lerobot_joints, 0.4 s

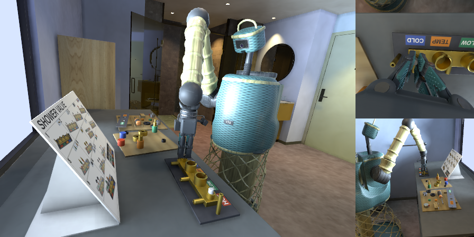R joints 145 -4 27 106 -18 -43 82, 673 38 61, -1 0 -100, 70 71 -1, 9. Torso joints 498. Base. Camera 1194 411 364, -75 -61 -25, -65 76 9
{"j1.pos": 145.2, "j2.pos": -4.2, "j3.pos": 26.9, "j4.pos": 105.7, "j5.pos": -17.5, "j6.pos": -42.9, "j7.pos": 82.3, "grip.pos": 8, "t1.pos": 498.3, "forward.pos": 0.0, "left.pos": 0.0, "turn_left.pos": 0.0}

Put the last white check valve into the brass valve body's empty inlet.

{"j1.pos": 143.9, "j2.pos": -4.8, "j3.pos": 26.3, "j4.pos": 105.8, "j5.pos": -17.6, "j6.pos": -41.5, "j7.pos": 82.3, "grip.pos": 0, "t1.pos": 497.7, "forward.pos": 0.0, "left.pos": 0.0, "turn_left.pos": 0.0}
